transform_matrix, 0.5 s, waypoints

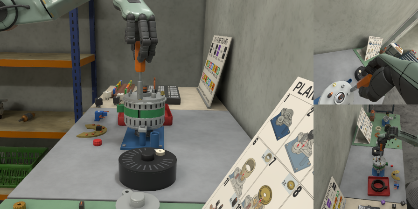R 572 -220 257, 0 0 -100, -6 -100 0, 34, tips 19 30 148, 31 83 150, 8 82 149, -13 48 79. Base. Camera 238 -950 323, 45 86 -25, 89 -46 2
matrix: 0.998 -0.055 0.000 0.572 -0.055 -0.998 0.002 -0.220 0.000 -0.002 -1.000 0.257; gripper: 0.034; thumb: 0.019 0.030 0.148; index: 0.031 0.083 0.150; middle: 0.008 0.082 0.149; ring: -0.013 0.048 0.079
base: 0.000 0.000 0.000

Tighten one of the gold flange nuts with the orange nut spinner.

matrix: 0.846 0.533 0.001 0.572 0.533 -0.846 0.000 -0.220 0.001 0.001 -1.000 0.256; ring: -0.013 0.048 0.080
